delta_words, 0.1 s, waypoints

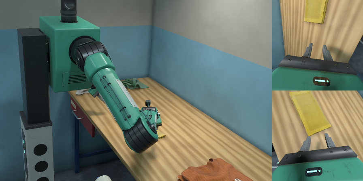R 127 797 1448, 12 75 65, 95 -28 14, 50. L -134 786 1786, 59 79 18, -71 61 -36, 37. Base. Camera 1696, 2 37 93, 100 -6 0

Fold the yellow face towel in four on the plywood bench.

R right 4 down 4 away 10 tipnear 4 cw 11 tipleft 6 L left 25 away 10 cw 1 tipright 2 B500500501
